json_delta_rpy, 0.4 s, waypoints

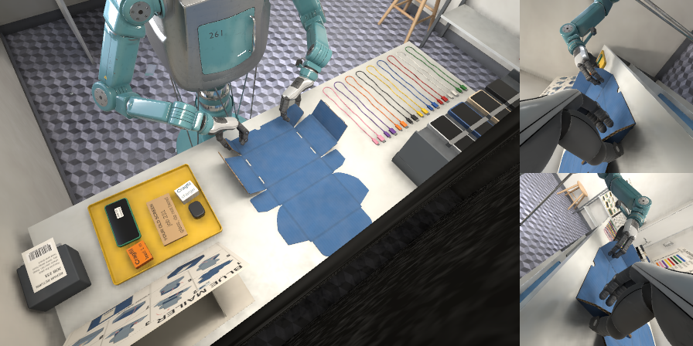R 375 -119 32, 33 17 -93, 9 97 21, 30, tips 15 24 124, 21 69 125, 4 69 125. L 373 116 31, 34 -16 -93, -10 97 -21, 30, tips 16 -25 125, 21 -69 126, 4 -70 125. Base. Camera 892 -429 890, -38 32 -87, 56 83 6

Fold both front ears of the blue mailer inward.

{"right": {"position": {"x": -0.2, "y": 46.2, "z": 5.9}, "rotation": {"roll": -3.4, "pitch": 0.3, "yaw": -1.1}, "thumb": {"thumb_x": -0.2, "thumb_y": 0.0, "thumb_z": 0.0}, "index": {"index_x": 0.1, "index_y": -0.7, "index_z": 0.0}, "middle": {"middle_x": 0.0, "middle_y": 0.2, "middle_z": 0.1}}, "left": {"position": {"x": 0.9, "y": -45.8, "z": 5.3}, "rotation": {"roll": 3.7, "pitch": 0.7, "yaw": 1.1}, "grip": 0.32, "thumb": {"thumb_x": -1.0, "thumb_y": 1.0, "thumb_z": -1.0}, "index": {"index_x": 0.0, "index_y": -0.1, "index_z": 0.0}, "middle": {"middle_x": 0.0, "middle_y": -0.1, "middle_z": 0.0}}}
